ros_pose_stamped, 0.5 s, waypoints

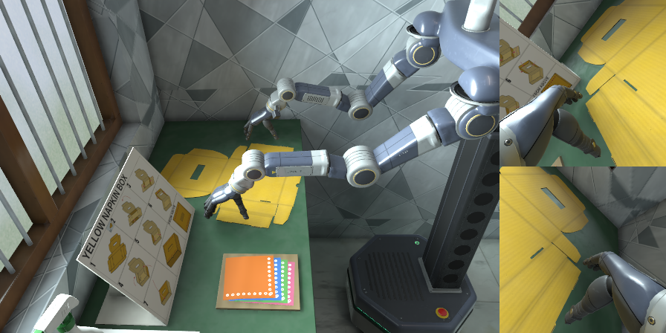R 637 -222 842, -8 -6 -100, 99 -14 -7, 96, tips 15 -12 123, 21 106 124, 4 106 125, -13 107 122, -28 104 102. L 730 208 842, -5 9 -99, -96 28 7, 96, tips 15 12 123, 21 -106 124, 4 -106 125, -13 -107 122, -28 -104 102. Base. Camera 560 1091 1730, 8 -78 -62, -100 -6 -6
right_pose: {position: {x: 0.6369, y: -0.2221, z: 0.8423}, orientation: {x: -0.752, y: -0.657, z: 0.048, w: 0.002}}
right_gripper: {position: 0.0960}
right_thumb: {thumb_x: 0.0150, thumb_y: -0.0121, thumb_z: 0.1230}
right_index: {index_x: 0.0211, index_y: 0.1057, index_z: 0.1242}
right_middle: {middle_x: 0.0040, middle_y: 0.1063, middle_z: 0.1253}
right_ring: {ring_x: -0.0125, ring_y: 0.1067, ring_z: 0.1216}
right_little: {little_x: -0.0281, little_y: 0.1044, little_z: 0.1022}
left_pose: {position: {x: 0.7300, y: 0.2078, z: 0.8421}, orientation: {x: -0.599, y: 0.799, z: 0.051, w: 0.006}}
left_gripper: {position: 0.0960}
left_thumb: {thumb_x: 0.0151, thumb_y: 0.0120, thumb_z: 0.1231}
left_index: {index_x: 0.0211, index_y: -0.1057, index_z: 0.1242}
left_middle: {middle_x: 0.0040, middle_y: -0.1062, middle_z: 0.1253}
left_ring: {ring_x: -0.0125, ring_y: -0.1069, ring_z: 0.1215}
left_little: {little_x: -0.0281, little_y: -0.1044, little_z: 0.1022}
base: {forward: 0.0000, left: 0.0000, turn_left: 0.000}

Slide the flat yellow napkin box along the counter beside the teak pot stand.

right_pose: {position: {x: 0.6387, y: -0.2225, z: 0.8203}, orientation: {x: -0.752, y: -0.657, z: 0.048, w: 0.002}}
right_thumb: {thumb_x: 0.0149, thumb_y: -0.0120, thumb_z: 0.1231}
right_index: {index_x: 0.0211, index_y: 0.1056, index_z: 0.1242}
right_ring: {ring_x: -0.0126, ring_y: 0.1067, ring_z: 0.1216}
left_pose: {position: {x: 0.7326, y: 0.2057, z: 0.8199}, orientation: {x: -0.599, y: 0.799, z: 0.051, w: 0.006}}
base: {forward: 0.0000, left: 0.0001, turn_left: 0.000}
